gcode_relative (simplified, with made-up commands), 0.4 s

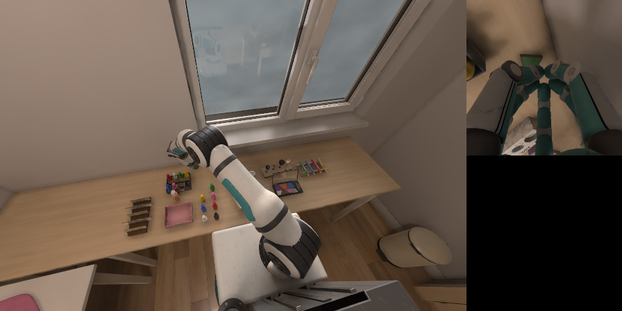R 690 303 78, 36 -18 -92, 22 -94 27, 12, tips 0 -14 147, 13 -4 147, 8 12 146, -9 11 147, -13 -5 147. Base. Camera 19 173 907, 62 -14 -77, -21 -98 0

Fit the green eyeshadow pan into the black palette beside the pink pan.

G91 G1 X6.9 Y-6.8 Z-14.1 A0.1 B-0.2 C-0.4 S12.3
